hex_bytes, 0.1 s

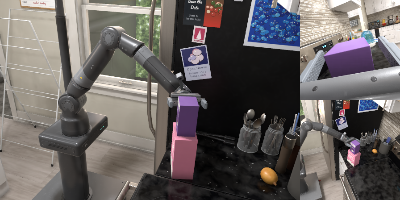R 147 413 810, -3 -26 -96, -100 0 3, 110. Camera 704, 1 44 90, 100 -3 0

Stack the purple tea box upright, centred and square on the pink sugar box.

8EE7FF83480080080000C
